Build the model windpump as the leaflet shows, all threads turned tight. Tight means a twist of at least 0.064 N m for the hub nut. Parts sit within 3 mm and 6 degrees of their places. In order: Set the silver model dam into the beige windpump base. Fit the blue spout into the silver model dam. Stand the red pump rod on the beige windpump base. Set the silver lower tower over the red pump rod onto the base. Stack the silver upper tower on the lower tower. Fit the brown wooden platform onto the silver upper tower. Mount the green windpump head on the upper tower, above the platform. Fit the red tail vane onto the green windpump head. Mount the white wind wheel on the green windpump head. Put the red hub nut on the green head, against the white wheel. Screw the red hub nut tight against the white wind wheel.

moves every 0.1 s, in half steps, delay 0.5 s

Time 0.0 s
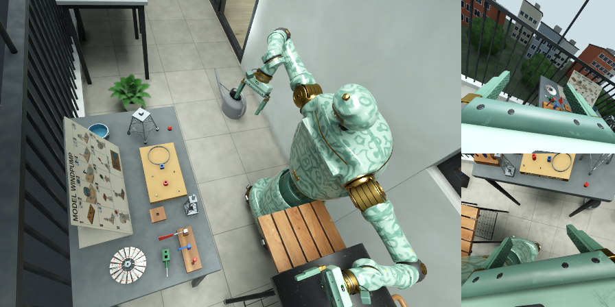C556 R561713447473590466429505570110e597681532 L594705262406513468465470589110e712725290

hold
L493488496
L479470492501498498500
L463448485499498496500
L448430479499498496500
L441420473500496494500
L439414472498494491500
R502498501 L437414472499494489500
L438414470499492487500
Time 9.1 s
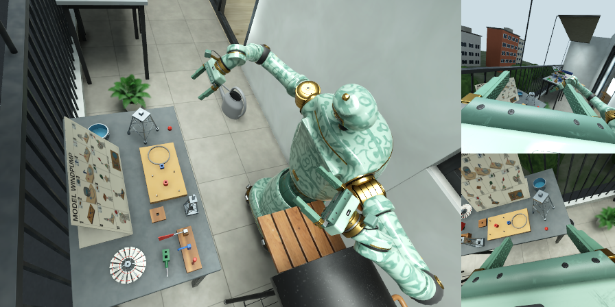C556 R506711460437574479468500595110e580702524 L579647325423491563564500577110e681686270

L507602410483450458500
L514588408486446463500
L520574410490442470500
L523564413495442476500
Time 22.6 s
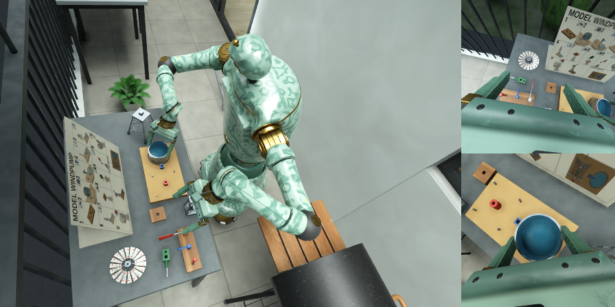C556 R473770413479585452408500538088e471731511 L501711322437574478467500594110e601695314

R500508500
R502508501
R502508501
R500506500
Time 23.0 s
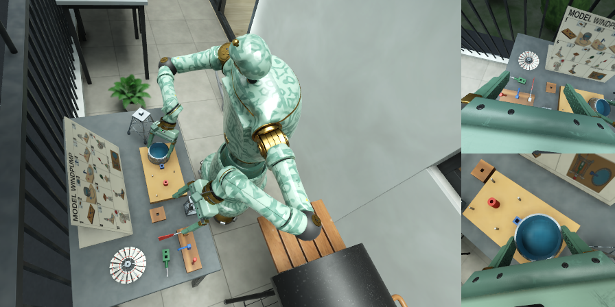C556 R473772413479585451408500538088e471732511 L501711322437574478467500594110e601695314

hold
hold
R500500500500500500500
hold
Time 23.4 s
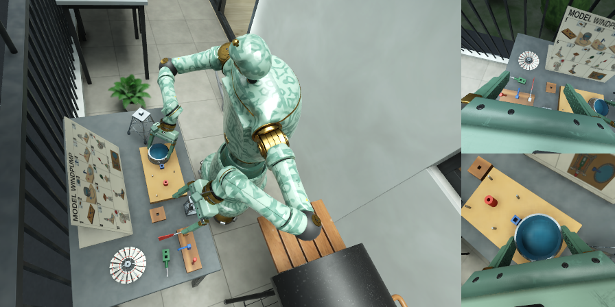C556 R473774413479585452408500538088e472733511 L501711322437574478467500594110e601695314

hold
hold
R500500500500500500515
hold
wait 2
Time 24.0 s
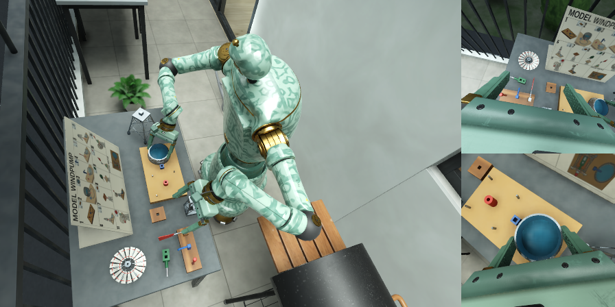C556 R473774413480585451408500538088e472734512 L501711322437574478467500594110e601695314

R502498501 L500498500500500500460
R506486508 L488502492500500500460
R509472519 L472506481500500500460
R510460524 L464516468500500500474
R510452524 L465530458
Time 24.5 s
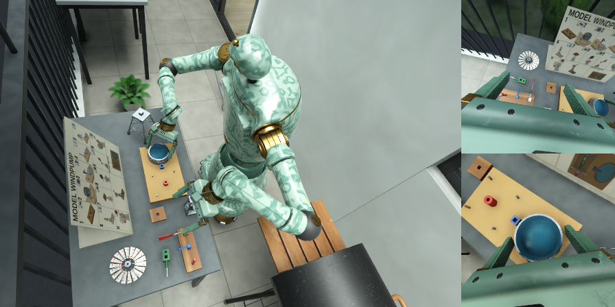C556 R473774413480585451408500538103e472734512 L501711322437574478467500594110e601695314

R506436523500502500500 L485550458501500498500
R500418521500504500500 L512568466
R494406519499504502500 L535576479501500498500
R489398522498506501500 L549580490
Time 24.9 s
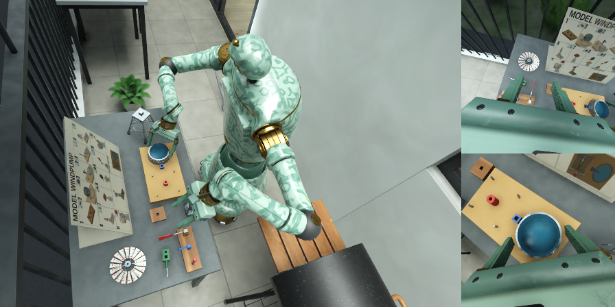C556 R474771415480585451408500538103e471732513 L498712320437575478467500594054e599692314

R486394527496508501500 L554582495e555596527
R481394530496510501500 L556582500
R474398532495512503500 L557582505
R464402535495516503500 L555584506501500498500
